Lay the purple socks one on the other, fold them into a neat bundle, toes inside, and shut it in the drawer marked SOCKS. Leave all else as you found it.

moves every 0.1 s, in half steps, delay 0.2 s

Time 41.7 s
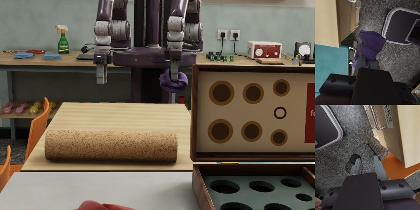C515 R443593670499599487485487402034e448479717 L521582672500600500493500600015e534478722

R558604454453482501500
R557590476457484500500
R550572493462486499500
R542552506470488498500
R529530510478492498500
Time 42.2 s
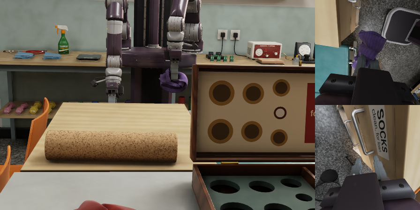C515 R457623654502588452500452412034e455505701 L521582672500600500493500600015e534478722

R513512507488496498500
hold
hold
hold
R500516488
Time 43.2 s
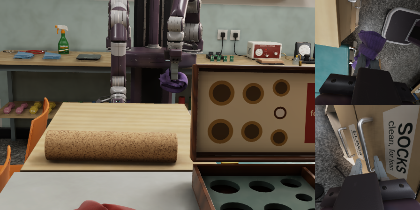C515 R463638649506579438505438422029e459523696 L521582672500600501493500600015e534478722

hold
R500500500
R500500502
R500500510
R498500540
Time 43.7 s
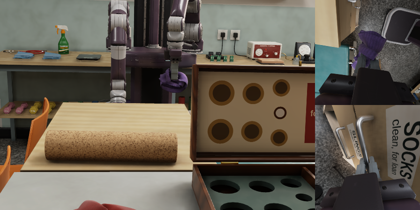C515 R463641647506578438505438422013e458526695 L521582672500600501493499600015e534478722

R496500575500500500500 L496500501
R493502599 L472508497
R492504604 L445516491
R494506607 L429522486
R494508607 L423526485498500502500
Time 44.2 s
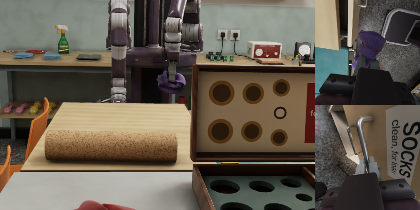C515 R462640663506577437505437423013e459525697 L517584671501600501493499600015e532479721

R494510607 L423526485
R494510607 L423524487
R495510599 L427524488
R495508589 L435522488498500502500
R497508557 L463512493
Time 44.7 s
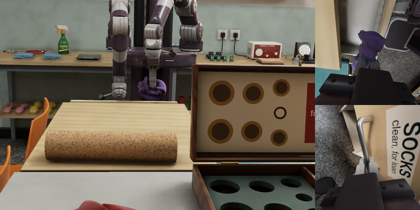C515 R460640690505577436506436423014e459530702 L496591668501600501493499600015e520488716

L488502498
hold
hold
hold
hold
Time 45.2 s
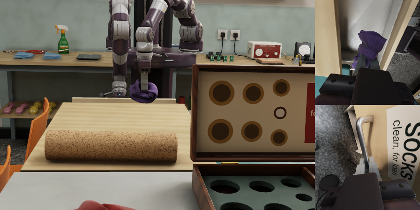C515 R459640699506578437505437423013e460534705 L489593666500600500493500600015e515493714

hold
L500520502
L496550501
L494574501500500502500
L491588502
L491594502
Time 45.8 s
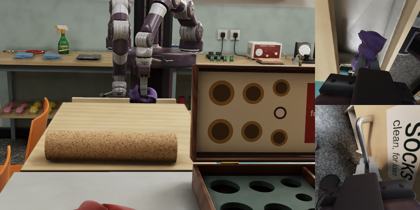C515 R459641699506578437505437422013e460534705 L488601666500600500493500600015e514497712

L494594501
L496590501
L498588502
L500572502
L500556502
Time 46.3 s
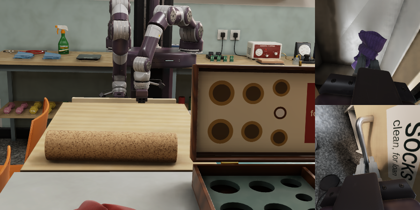C515 R459641699506578438505437422013e460534705 L486627666500600501494499600015e509516706

L500544502
L500540502
L500528500
L502516500500500500511
hold
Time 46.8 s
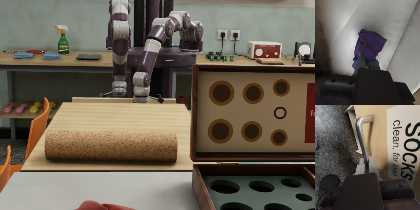C515 R459641699506578438505437422013e460534705 L486641666500600500494500600015e508529704

L502500500500500500530
L500498498
L500496498500500500523
L500498498
L500500498500500502497
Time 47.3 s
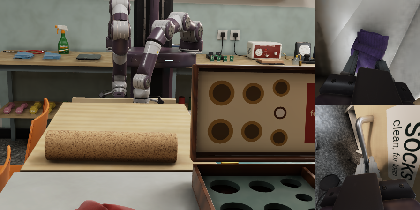C515 R459641699506578438505437422013e460534705 L486643665500600501494499600063e508532703

L502476500500500502490
L502442502
L501416504500500500510
L503404507
L507398505500500498500
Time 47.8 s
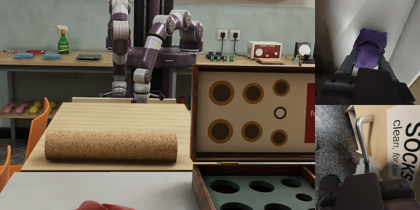C515 R459641699506578438505437422013e460534705 L486635665499600500494500600063e509526704

L513402505
L518404503
L520402504
L522408504
L522418502
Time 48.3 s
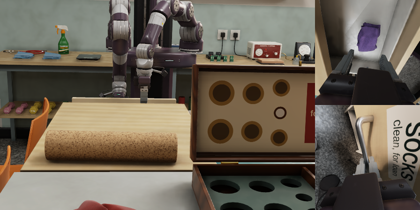C515 R459641699506578438505437422013e460534704 L489611666499600500494500600072e513504709

L514444503
L506476503
hold
hold
R503498472
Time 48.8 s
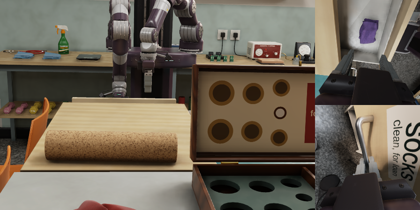C515 R459641699506578438505437422013e460534704 L493594666500600500494500600072e517492714

R506498438
R507494410 L502498500
R506494403
R507492401
R506490403
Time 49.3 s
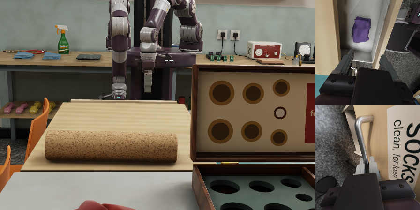C515 R460641689506579438506438422013e459530702 L493594666500600500494500600072e517492714

R506490405
R508490406
R506490416
R505488432
R503488452
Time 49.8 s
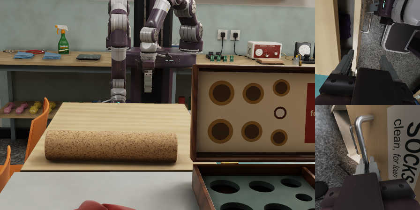C515 R462642660506579438506438422013e459527698 L493594666500600500494500600072e517492714

R504490468
R503492476
R502494478
R503494486
hold
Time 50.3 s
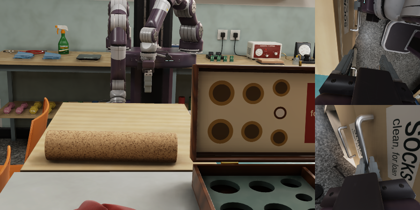C515 R462641648506578438505438422014e458527695 L493594666500600500494500600072e517492714

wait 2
R502496498
hold
R501496496
R501496496
R501496494
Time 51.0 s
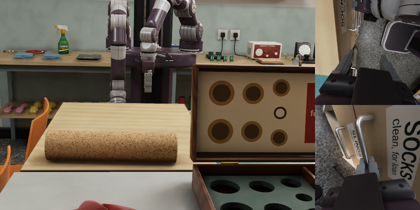C515 R462641647506578438505438422013e458527695 L493594666500600500494500600072e517492714

R502496492
R502498500500500500500
hold
hold
hold
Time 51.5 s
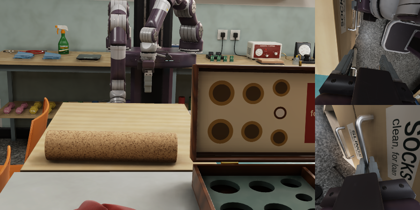C515 R463641647506579439506438421013e458527695 L493594666500600500494500600072e517492714

R500496500498500500500
hold
R502496500498502500520
R502496502
R500496508
R498484520
R498466532
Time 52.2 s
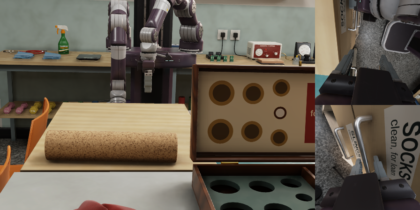C515 R463640646506578438505438422033e459527695 L493594666500600500494500600072e517492714

R497446546
R495430556
R495426560
R495430558
R499456538
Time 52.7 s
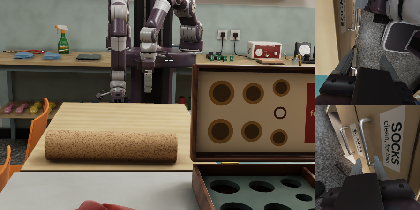C515 R462631655506578438505437422033e458514700 L493594666500600501494499600072e517492714

R501484516
hold
hold
hold
hold
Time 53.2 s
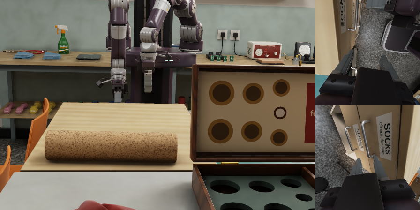C515 R461619664506578438505438422033e458504705 L493594666500600500494499600072e517492714

hold
hold
hold
hold
hold
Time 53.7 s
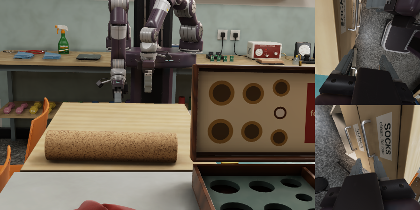C515 R461619664506578438505438422033e458504705 L493594666500600500494500600072e517492714

hold
hold
hold
hold
hold
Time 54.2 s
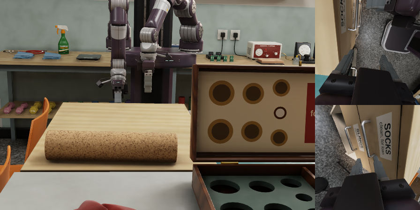C515 R461619664506578438505438422033e458504705 L493594666500600500494500600072e517492714

done
